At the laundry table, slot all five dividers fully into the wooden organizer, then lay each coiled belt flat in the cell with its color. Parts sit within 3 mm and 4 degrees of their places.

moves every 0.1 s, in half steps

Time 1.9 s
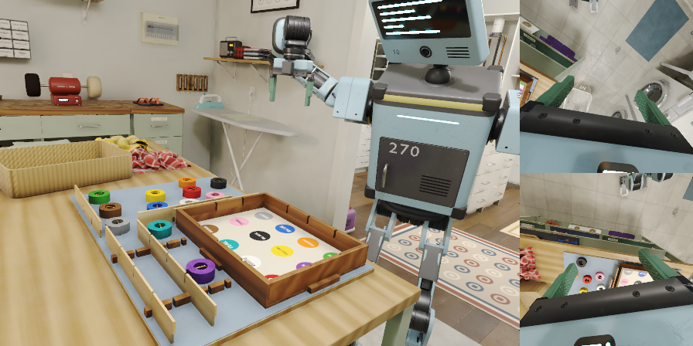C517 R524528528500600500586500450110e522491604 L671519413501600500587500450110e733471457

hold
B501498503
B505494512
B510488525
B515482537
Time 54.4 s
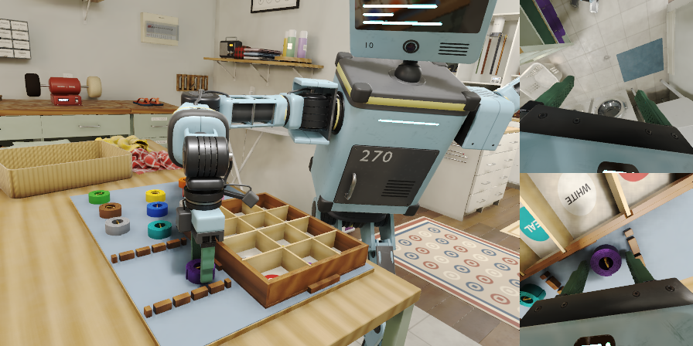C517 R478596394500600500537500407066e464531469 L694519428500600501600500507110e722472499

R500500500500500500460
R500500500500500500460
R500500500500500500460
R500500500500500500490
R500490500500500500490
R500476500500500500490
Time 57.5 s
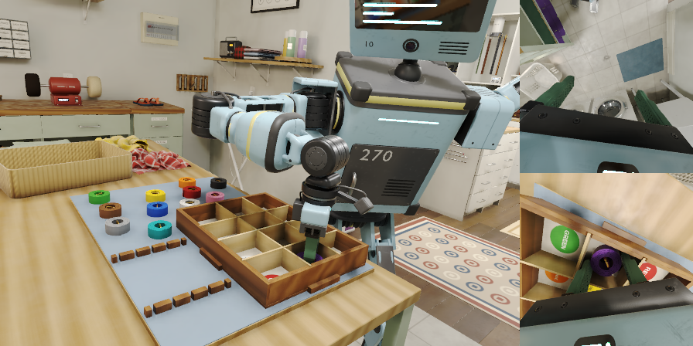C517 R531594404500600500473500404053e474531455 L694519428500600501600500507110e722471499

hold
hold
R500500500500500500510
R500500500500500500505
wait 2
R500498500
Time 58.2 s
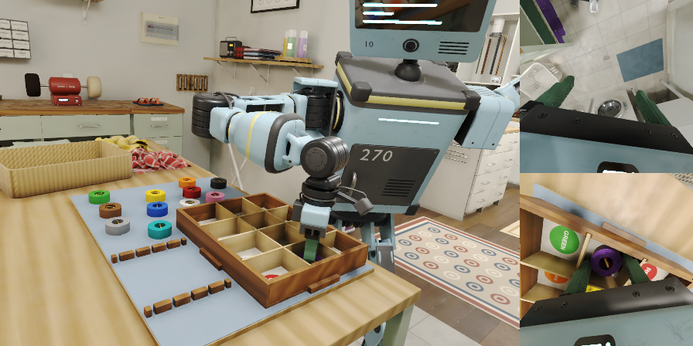C517 R531594404500600500473500404058e474531455 L694519428500600501600500507110e722471499

R500488500
R500476500
R500458500
R494442502
R470442511
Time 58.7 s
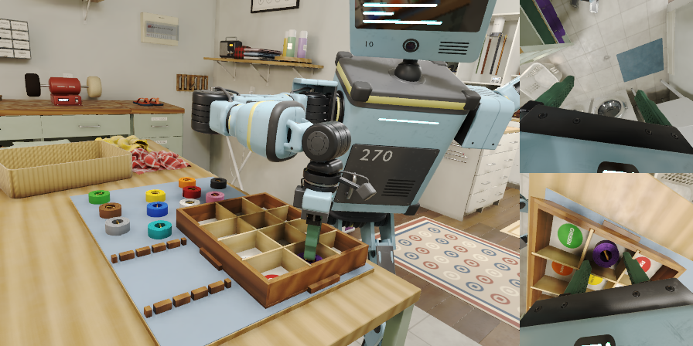C517 R530586404500600500473500404058e473528456 L694519428500600501600500507110e722471499

R443452523500498500500
R413472532500496500500
R392492539500494500500
R386502541502494500500
R384500543502494500500
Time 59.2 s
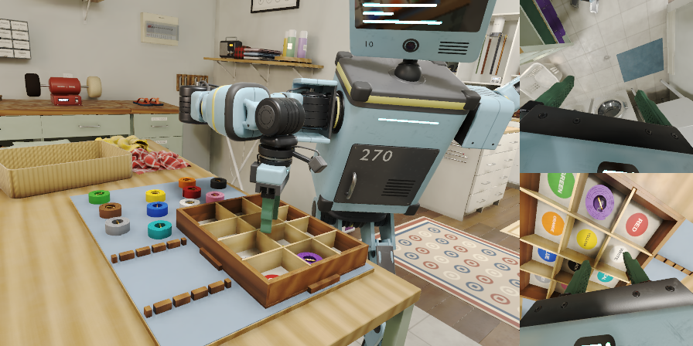C517 R509579412500600500476500403058e461528475 L694519428500600501600500507110e722471499

R386500543500494500500
R384502541500496500500
R384502541500496500500
R384500541500494500500e489506573
R386500541500494502500e491510564
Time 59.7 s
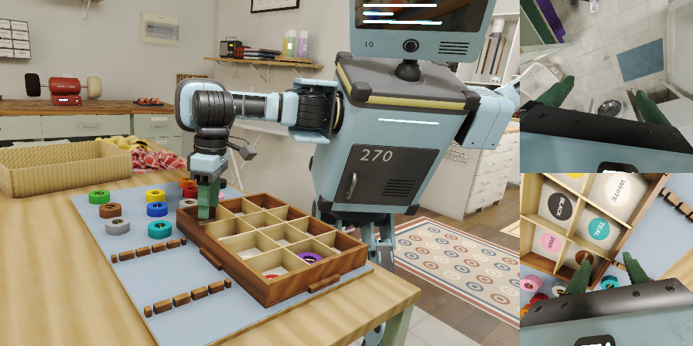C517 R477579423500600500481500402058e455529499 L694519428500600501600500507110e722471499

R388502539500494502500e494510554
R397510535e496506544
R415520530500496500500e497506532
R447526518
R476528507
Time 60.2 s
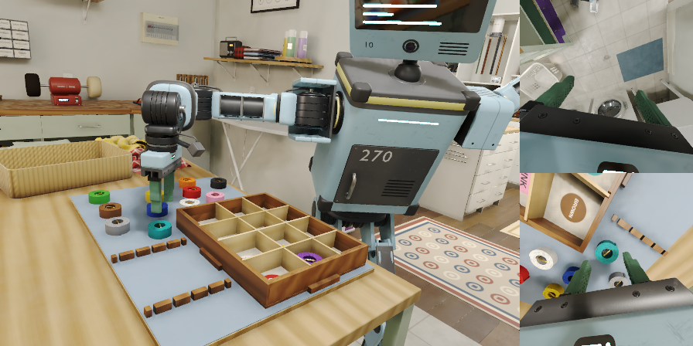C517 R449583433500600500486500401058e455531510 L694518428500600501600500507110e722471499

R494520502
R500510500
hold
hold
hold
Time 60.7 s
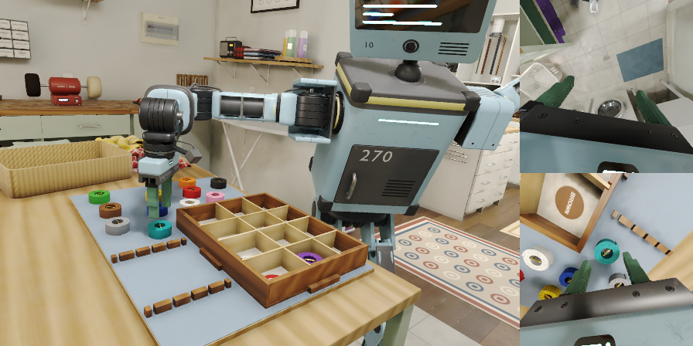C517 R448585434500600500486500401058e455531510 L694519428500600501600500507110e722471499

R500508500500500500508
R500520500
R500534500
R500540500
R500536500
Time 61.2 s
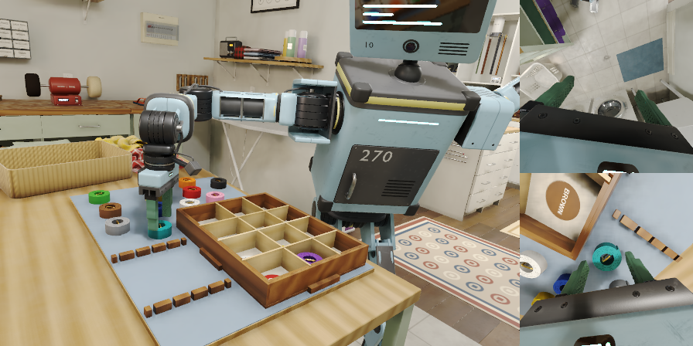C517 R448593434500600500486500401066e455531510 L694519428500600501600500507110e722471499

R500526500
R500514500
hold
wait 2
R500500500500500500460
R500500500500500500460
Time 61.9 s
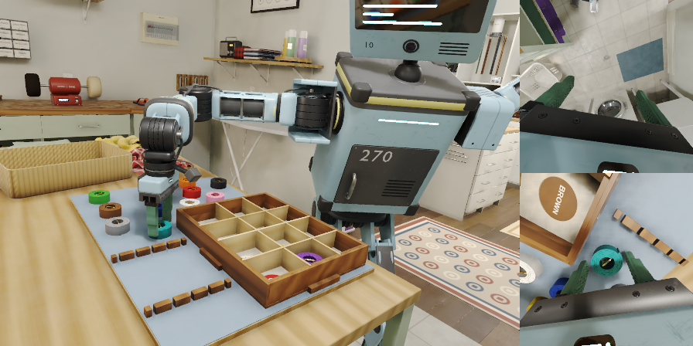C517 R448596434500600500486500401062e455531510 L694519428500600501600500507110e722471499

R500500500500500500460
R500500500500500500490
R500490500500500500490
R500476500500500500490
R500454500
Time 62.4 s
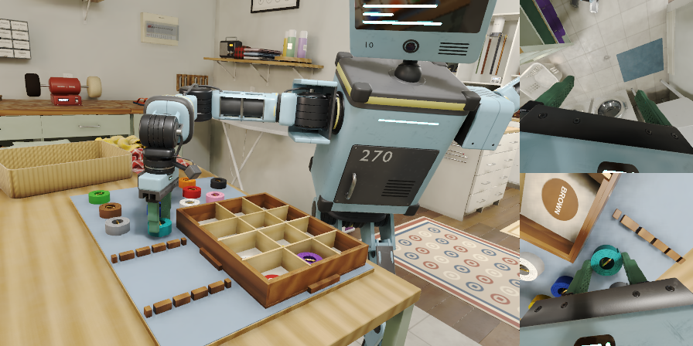C517 R448593434500600500486500401053e455531510 L694519428500600501600500507110e722471499

R500430500
R522426495500502500500
R561442485502506500500
R597464474502508500500
R619486469500510500500
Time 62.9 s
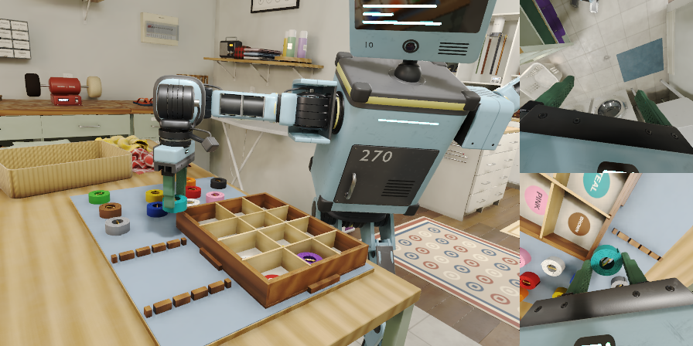C517 R460577430499600500482500402053e455529507 L694519428500600501600500507110e721471499

R625500466500512500500
R617506469500512500500
R591512476500508500500
R555520486500506498500
R526520493
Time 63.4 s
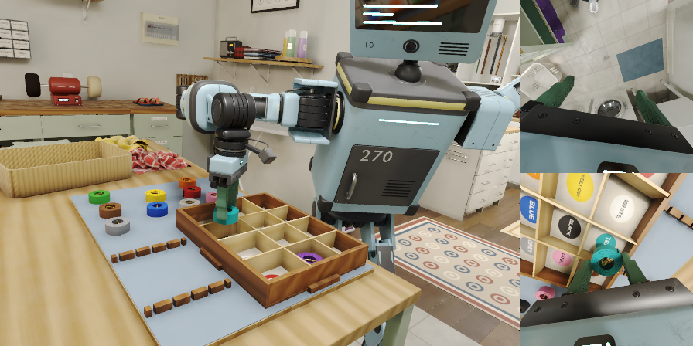C517 R487580423499600500473500404053e456529493 L694519428500600501600500507110e721471499

R506512498
R500506500
hold
hold
hold
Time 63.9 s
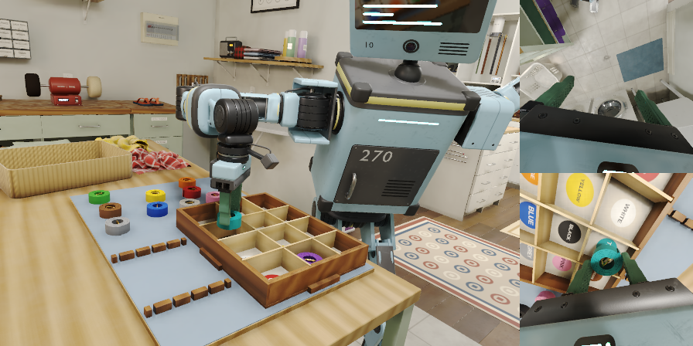C517 R488582423500600500473500404053e456529493 L694519428500600501600500507110e722471499

R498510500
R498524500
R500542500
R500552500
R500544500
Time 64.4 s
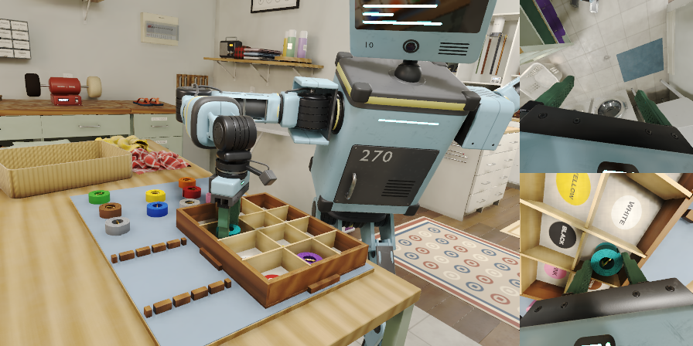C517 R488591423500600500473500404053e456530493 L694519428500600501600500507110e722471499

R500530500
R500516500
hold
hold
R500500500500500500510
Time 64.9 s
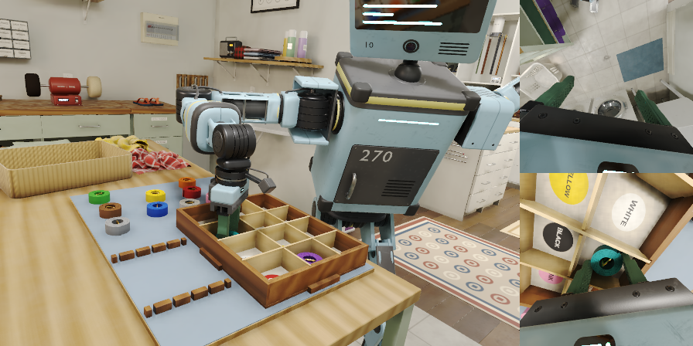C517 R488594423500600500473500404053e456530493 L694519428500600501600500507110e722471499

R500500500500500500509
hold
hold
R500498500
R500488500
R500474500
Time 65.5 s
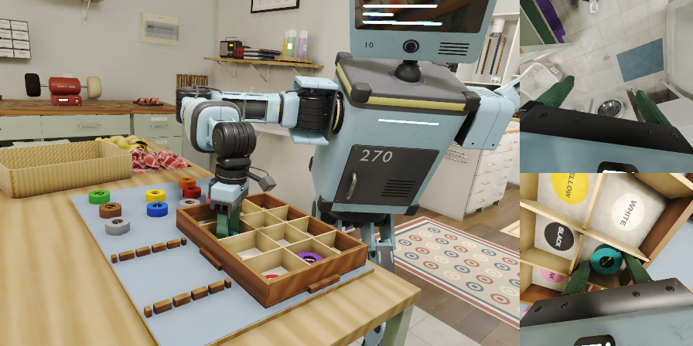C517 R488592423500600500473500404062e456530493 L694519428500600501600500507110e722471499

R500456500
R498444506
R483444527
R466452554
R450472580
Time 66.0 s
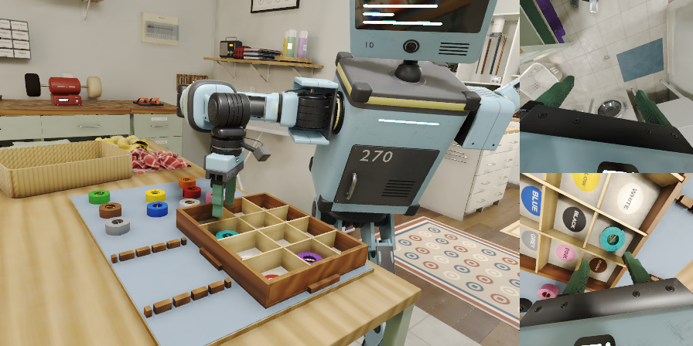C517 R483579431500600500473500404062e455529500 L694519428500600501600500507110e722471499

R440492599e499502616
R437500605e509506624
R437502605e519504623
R435502605e529502619
R436508601e537502610
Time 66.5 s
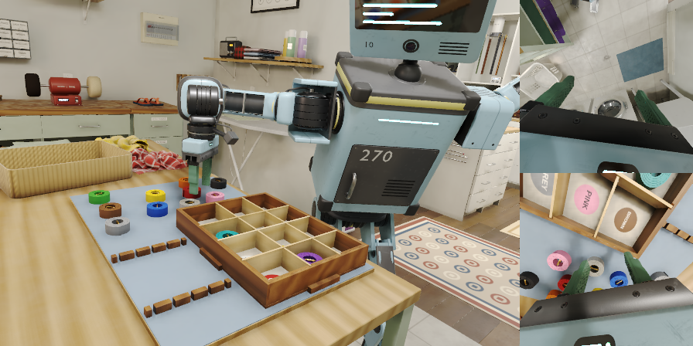C517 R465579460500600500473500404062e459529534 L694519428500600501600500507110e722471499

R448530584e536504586
R463548560e527504557
R479548531e515502531
R490536510e504502508
R498522502
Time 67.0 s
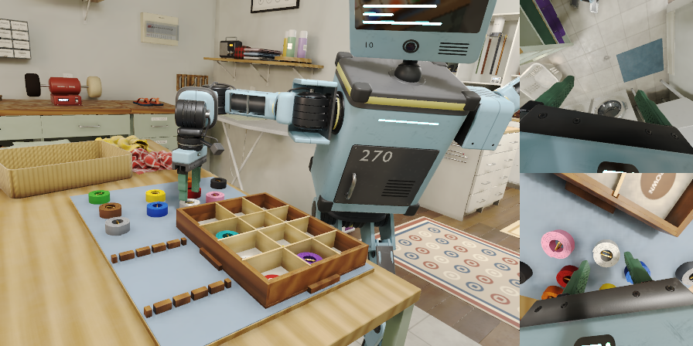C517 R458589471499600500473500404062e465530548 L694518428500600501600500507110e722472499

R500508500
hold
R500500498
hold
hold
R502510502500500500504
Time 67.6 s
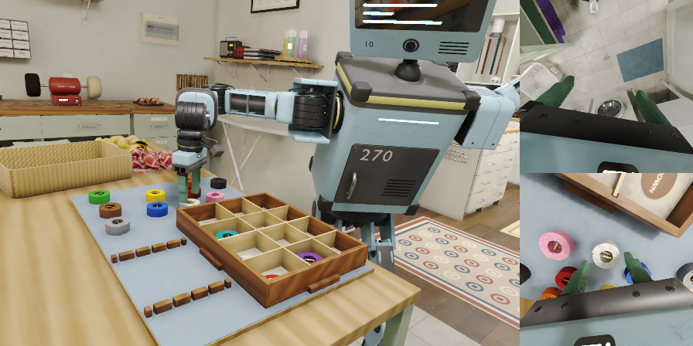C517 R458590471499600500473500404062e465530548 L694519428500600501600500507110e722471499

R502522502
R500524500
R500522500
R500514500
hold
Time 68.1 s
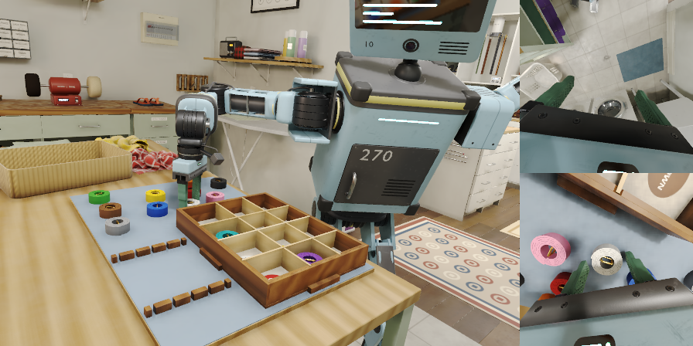C517 R458595472499600500473500404066e465530548 L694519428500600501600500507110e722471499

hold
R500500500
R500500500500500500460
R500500500500500500460
R500500500500500500460
R500500500500500500490
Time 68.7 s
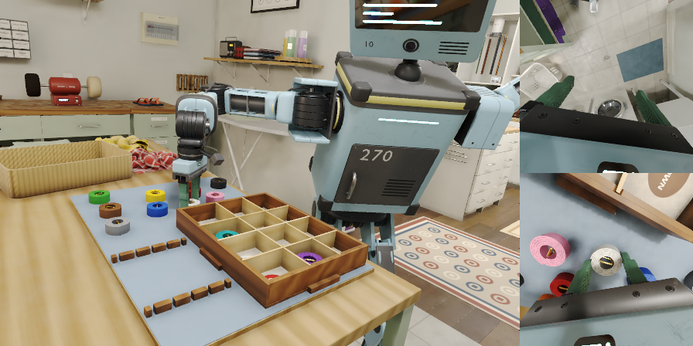C517 R458595472499600500473500404053e465530548 L694519428500600501600500507110e722471499

R500496500500500500490
R500484500500500500490
R500466500e502502504
R500442502e502502502
R504424496e500496500
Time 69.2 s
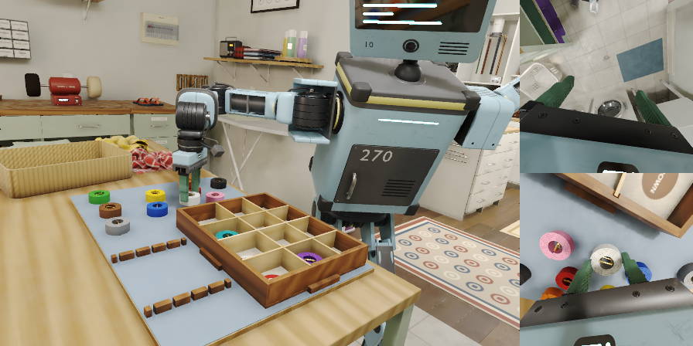C517 R458588472499600500473500404053e465530548 L694519428500600501600500507110e722471499

R523434469e485492469
R541456436e469494435
R556478411e460496408
R564494399e463496388
R565498395e469496383
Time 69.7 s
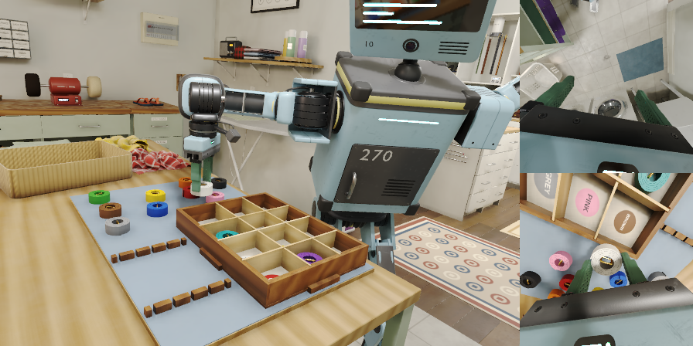C517 R470577453499600500473500404053e457528529 L694518428500600500600500507110e721471499

R568502399500500500500e479506379
R568496397
R568502397
R567496395
R566498399
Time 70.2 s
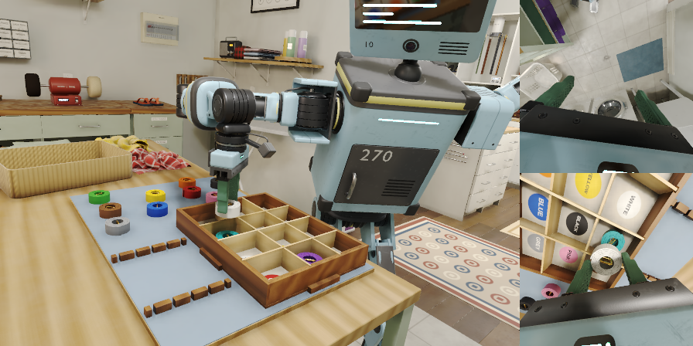C517 R487577428500600501473501404053e456528494 L694519428500600501600500507110e722471499

R560504407
R553510422
R534516448
R515518473
R506514490
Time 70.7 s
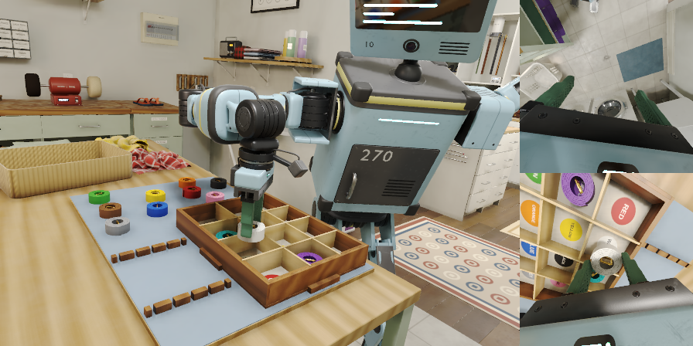C517 R500581407500600500473500404053e462530474 L694519428500600501600500507110e722471499

R502508498
hold
hold
hold
R498514502
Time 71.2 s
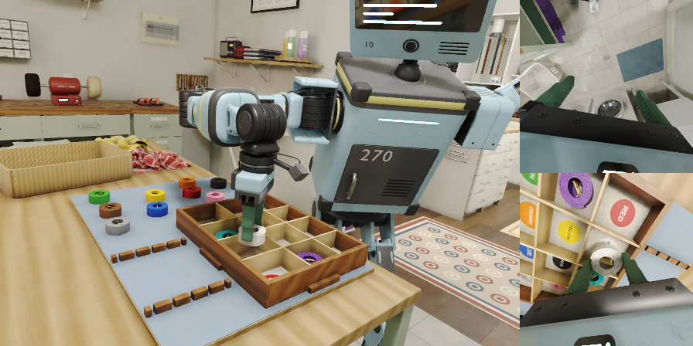C517 R500582407500600500473500404053e462530473 L694519428500600501600500507110e722471499

R498528502
R500544502
R500552500
R500544500
R500530498
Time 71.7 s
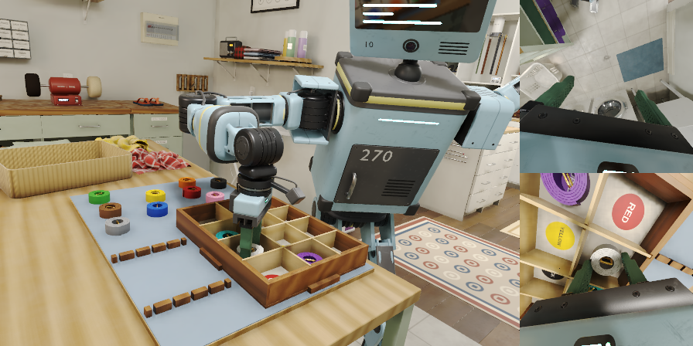C517 R500593407500600500473500404053e462533474 L694519428500600501600500507110e722471499

R500514500
R500504500
hold
hold
R500502500500500500510
R500500500500500500509
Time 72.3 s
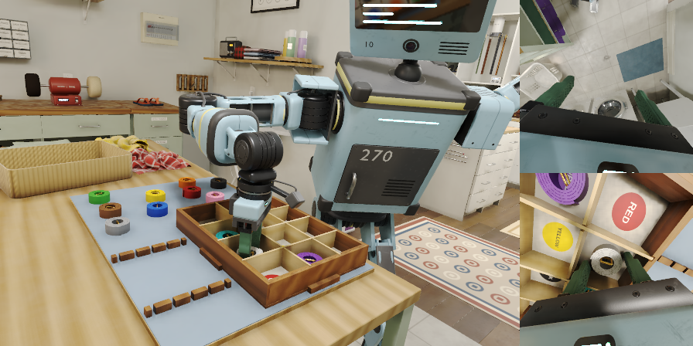C517 R500595407500600500473500404063e462533473 L694519428500600501600500507110e722471499

hold
hold
R500494500
R500482500
R500466500
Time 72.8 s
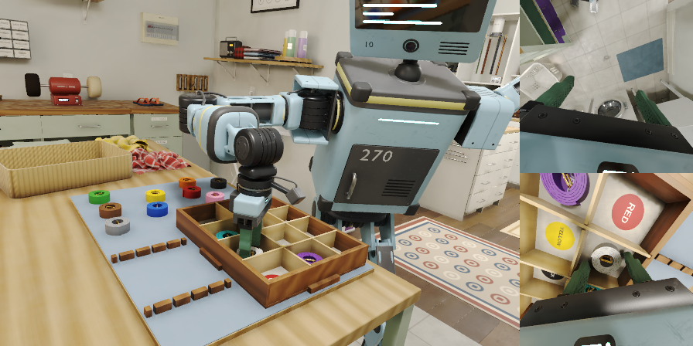C517 R500592407500600500473500404062e462533474 L694519428500600501600500507110e722471499

R500448502
R486440509
R461444522
R430460537
R404482552
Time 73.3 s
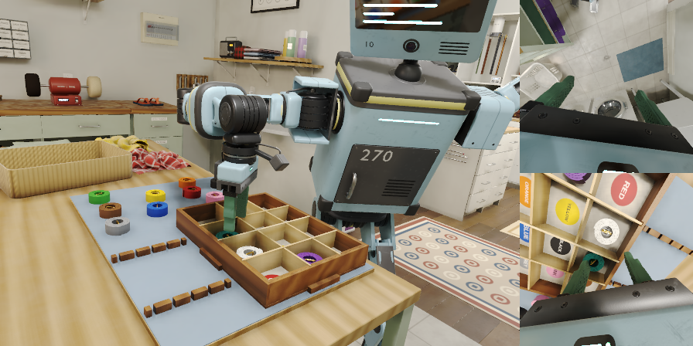C517 R489579413500600500473500404062e459530481 L694519428500600501600500507110e722471499

R392496559
R389500561
R389502561
R389502561e491500578
R389500561e497504568
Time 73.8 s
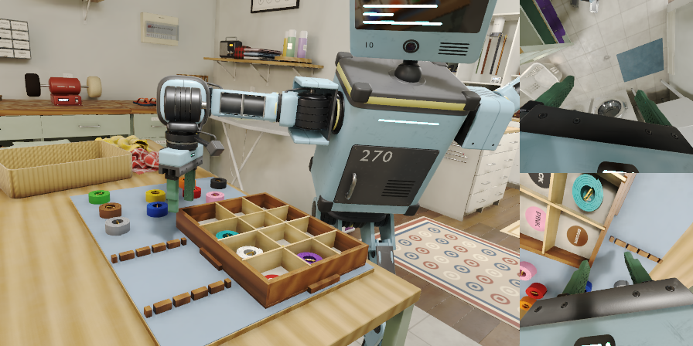C517 R458579430499600500473500404062e455528505 L694519428500600501600500507110e722472499

R389500561e501502562
R389500559e502500550
R389502561e504498542
R389502559e503502532
R389502559
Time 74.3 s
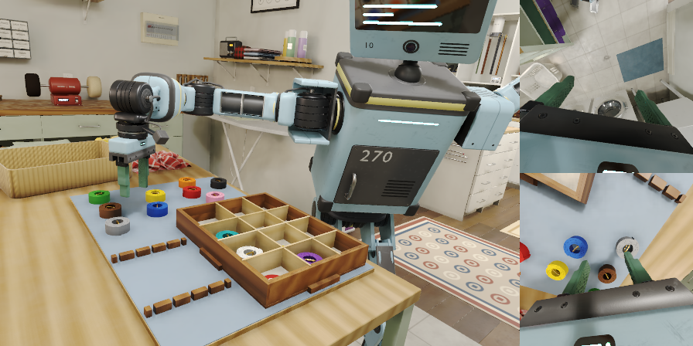C517 R427578447499600500473500404062e455529518 L694518428500600500600500507110e722472499

R400516552
R422540542
R447550526
R476544511
R494530502
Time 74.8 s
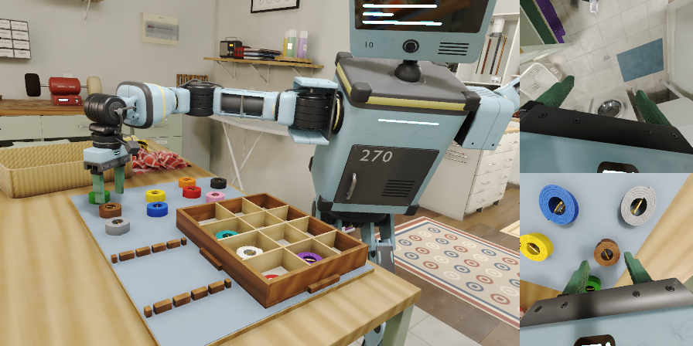C517 R411588455499600501473501404062e455528519 L694519428500600501600500507110e722471499

R500516500
hold
hold
R500500498
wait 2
R500510500500500500504
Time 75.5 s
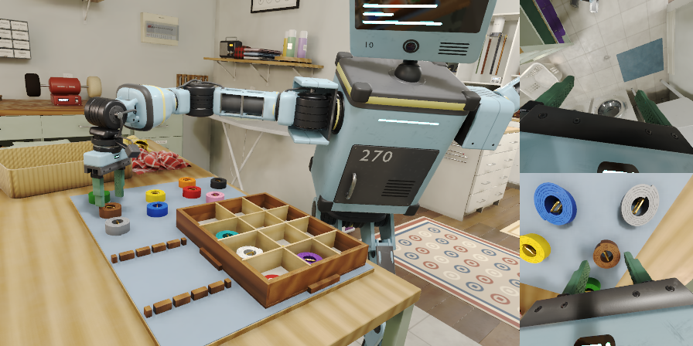C517 R411590455499600501473500404062e455528518 L694519428500600501600500507110e722471499

R500522500
R500526500
R500524500
R500514500
hold
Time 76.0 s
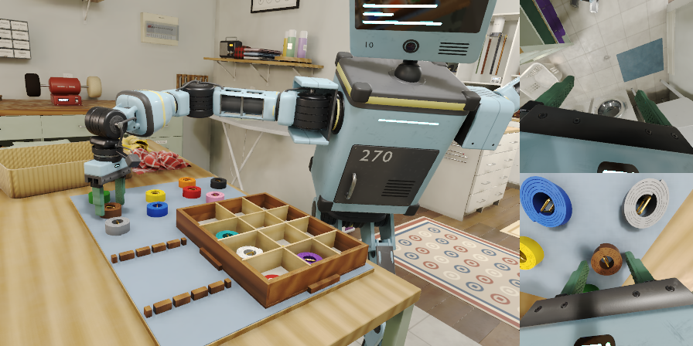C517 R411595455499600501473500404066e455529518 L694519428500600501600500507110e722471499

hold
R500500500500500500460
R500500500500500500460
R500500500500500500460
R500500500500500500490
R500498500500500500490
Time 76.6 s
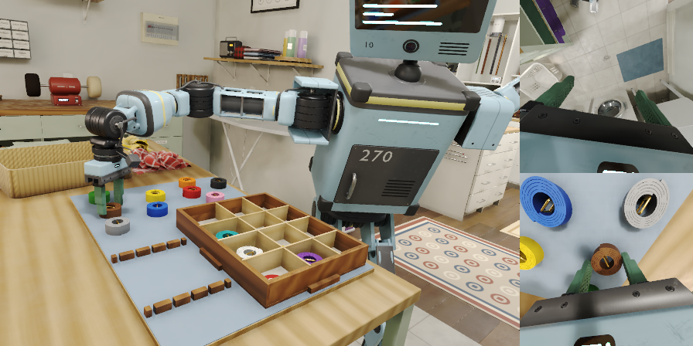C517 R411595455499600501473500404053e455528518 L694519428500600501600500507110e722471499

R500490500500500500490e500504502
R500478500e500506504
R500464500
R504450500
R520436497
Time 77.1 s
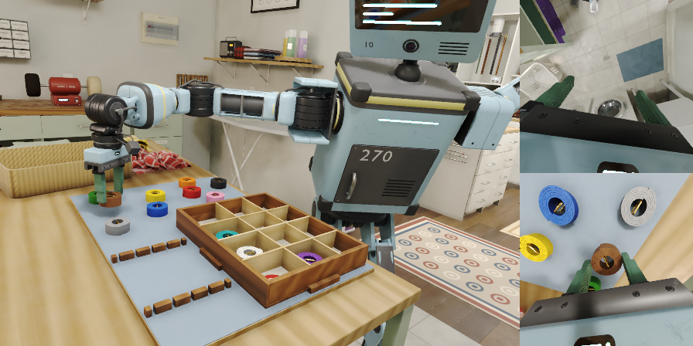C517 R412586455499600501473500404053e455529519 L694519428500600501600500507110e722471499

R542430492
R577452483e505500524
R613478473e505504524
R629492470500500498500e503504514
R633498470e500502504
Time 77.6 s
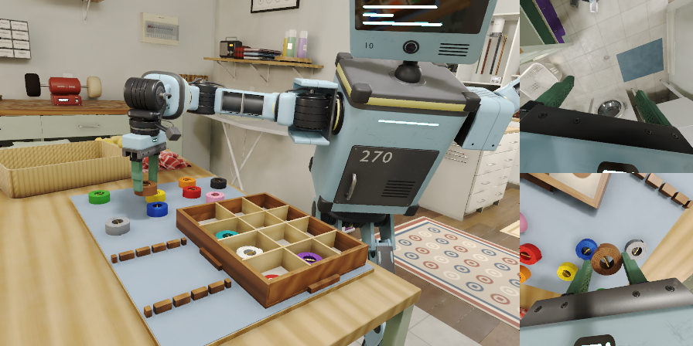C517 R439577449498600500473500404053e456528524 L694518428500600501600500507110e721472499

R633502470e497502488
R633502468
R625506470
R611510473
R577516481
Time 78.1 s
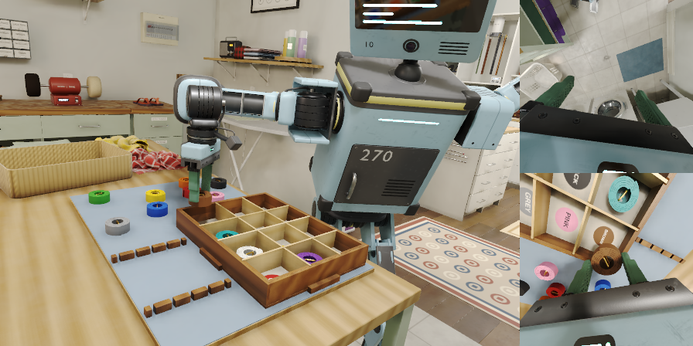C517 R472578441499600500473500404053e455528517 L694519428500600501600500507110e722471499

R542522490
R516518497
R504510498
hold
hold
hold
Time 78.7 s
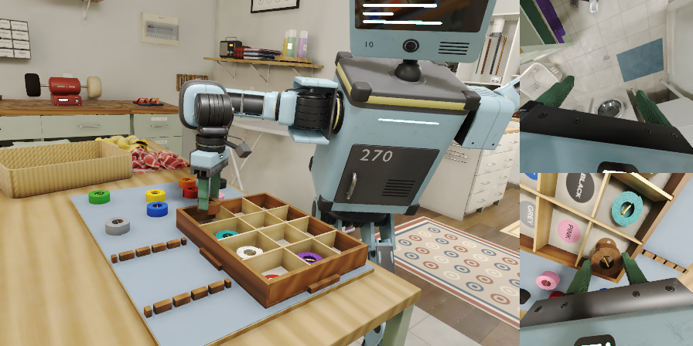C517 R475581440500600500473500404053e455528515 L694519428500600501600500507110e722471499

R500512502
R500526502
R500542500
R500552498e500510494
R500546500e500506498
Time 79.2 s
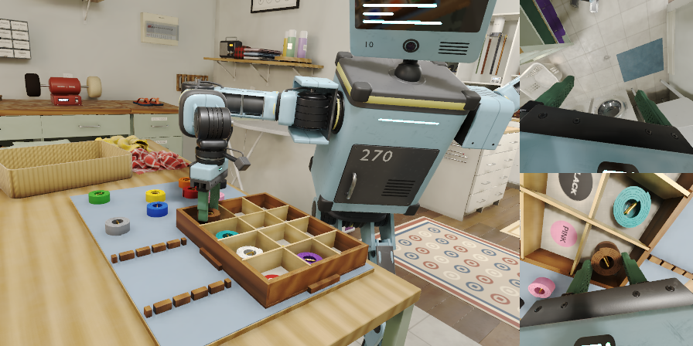C517 R475590441500600500473500404053e455528515 L694519428500600501600500507110e722471499

R500530500e500502498
R500514500
hold
hold
hold
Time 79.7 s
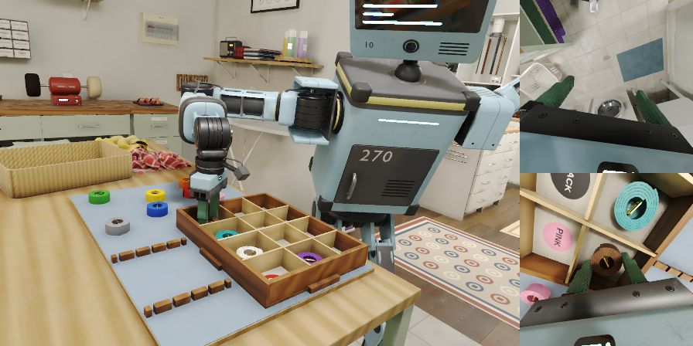C517 R475594441500600500473500404053e455529514 L694519428500600501600500507110e722471499

R500502500500500502510
R500502500500500502509
hold
hold
R500492500
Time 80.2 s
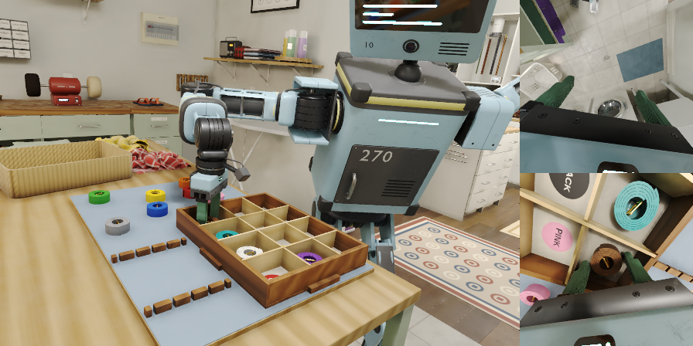C517 R475594441499600500473500404062e455529514 L694519428500600501600500507110e722471499

R500482500
R500466500
R500448502
R487440515
R466444536
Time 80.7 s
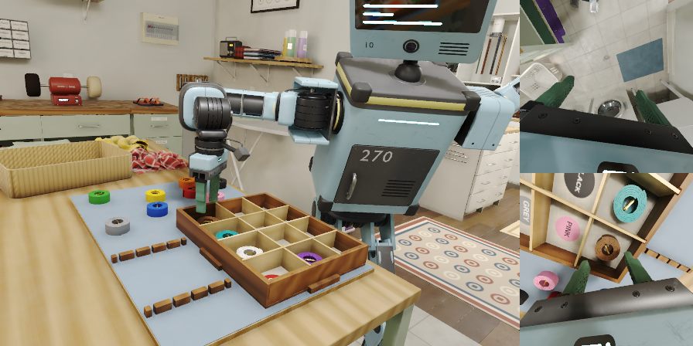C517 R473582443499600500473500404062e455528516 L694519428500600501600500507110e722471499

R443462561e511502572
R422482582e520502593
R410496592e526502597
R406502594e532502593
R406502594500500500500e534500581
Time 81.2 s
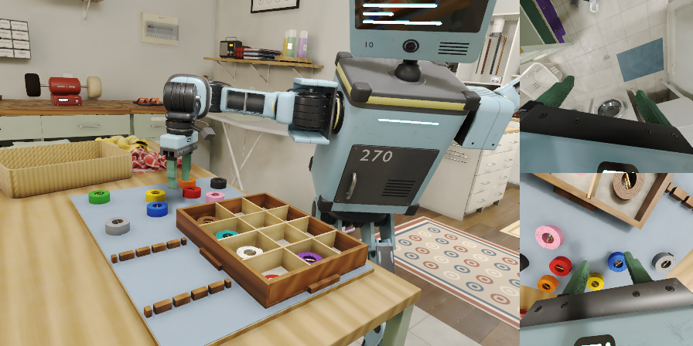C517 R450578466499600500473500404062e461528540 L694519428500600501600500507110e722471499

R408504594e533502569
R416514586e528502553
R431540571e522506537
R454550546e513510521
R477544519
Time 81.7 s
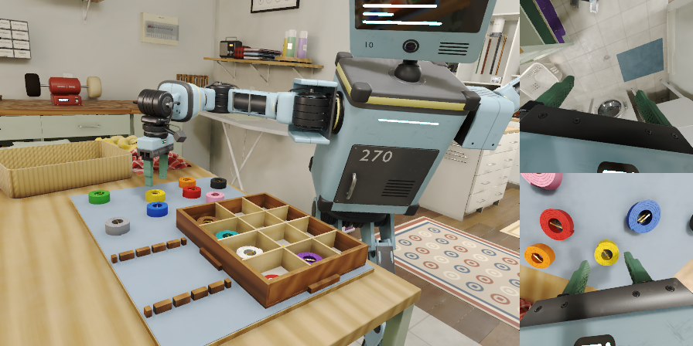C517 R432585485499600500473500404062e468530553 L694518428500600500600500507110e722471499

R494530504
R500516500
R500506500
hold
hold
R500512498500500500504
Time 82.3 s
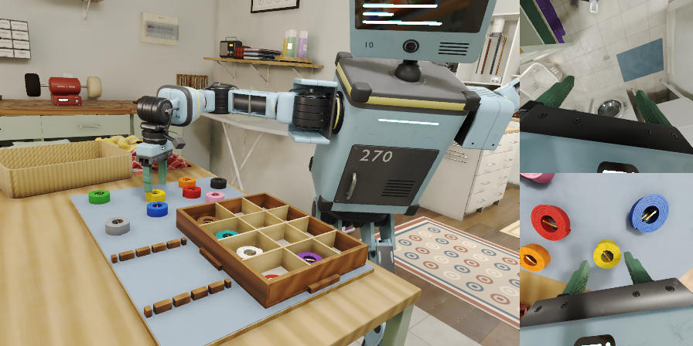C517 R431589485498600501473500404062e468530553 L694519428500600501600500507110e722471499

R500522498
R500526500
R500522500
R500514500
hold
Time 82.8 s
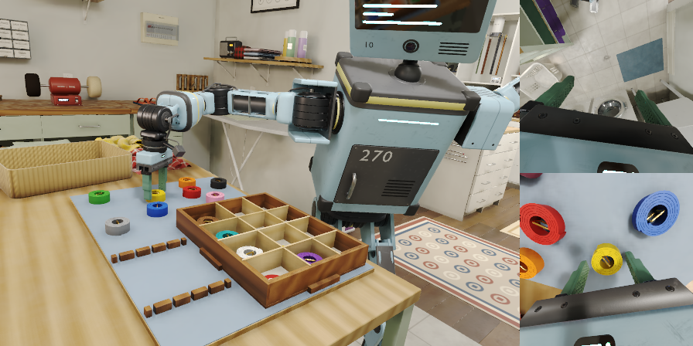C517 R431595485499600501473500404066e468531552 L694519428500600501600500507110e722471499

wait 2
R500500500500500500460
R500500500500500500460
R500500500500500500460
R500500500500500500460
R500500500500500500490
R500500500500500500490
